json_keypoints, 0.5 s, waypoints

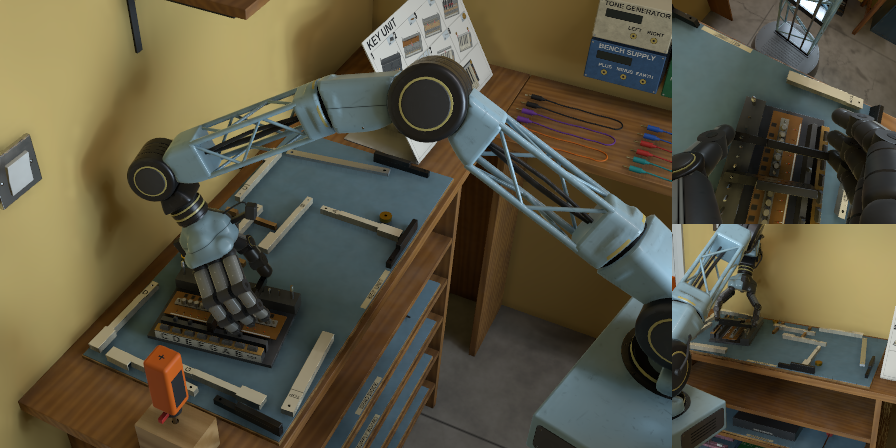R 693 291 93, -54 -19 -82, -54 83 17, 119, tips 0 -75 176, 30 68 179, 0 67 178, -30 70 178. Camera -124 1021 1223, 49 -57 -67, -76 -65 0
{"arm": {"points": [758.0, 313.6, 191.6, 730.6, 234.0, 81.4, 655.9, 348.9, 104.7], "thumb": [0.0, -75.5, 175.8], "index": [30.3, 67.8, 178.5], "middle": [0.0, 66.8, 178.2], "ring": [-30.3, 70.4, 177.7]}}

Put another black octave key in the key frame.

{"arm": {"points": [758.9, 314.4, 173.8, 730.4, 234.7, 64.6, 656.6, 347.9, 87.1], "thumb": [0.0, -72.5, 175.8], "index": [30.3, 67.4, 178.6], "middle": [0.0, 67.9, 178.2], "ring": [-30.3, 65.0, 178.7]}}
